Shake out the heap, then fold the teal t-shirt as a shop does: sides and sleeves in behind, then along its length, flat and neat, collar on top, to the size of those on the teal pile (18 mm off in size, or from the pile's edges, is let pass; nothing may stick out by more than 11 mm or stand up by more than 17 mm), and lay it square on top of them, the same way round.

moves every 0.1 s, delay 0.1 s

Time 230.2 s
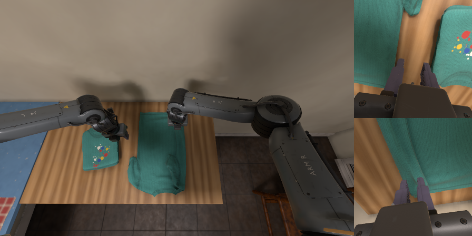C566 R502679315499599513400499500018e569583288 L430673299500600500400500491033e379565265 E500566

R515491462496500499500e516485501
R515491462496500500500e514481501
R515491462495500500500e514483500
R514491462495500500500e516492498
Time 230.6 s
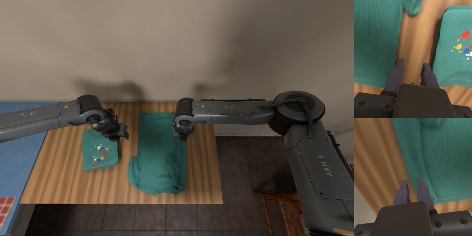C566 R509675298500600507400500500018e577576288 L430673299500600500400500491033e379565265 E500566

R514491461495500500500e514491498
R514491462496500500500e509485499
R511493471497500500500e507489499
R505497487e503497499
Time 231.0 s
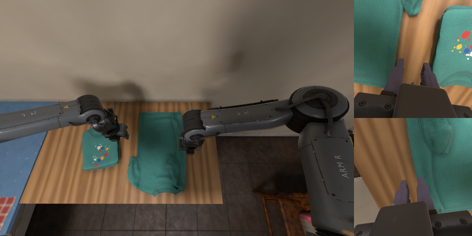C566 R515671282499600501400499500018e582571288 L430673299500600500400500491033e379565265 E500566

Re499498500
hold
R500500500
B501504500
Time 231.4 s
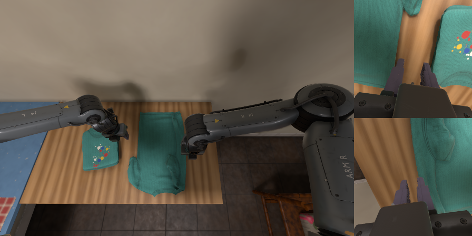C566 R516671280499600500400499500018e582571288 L430673299500600500400500491033e379565265 E500566

B506515500
B512529499
R496500502500500500500 B516541499
B518547499
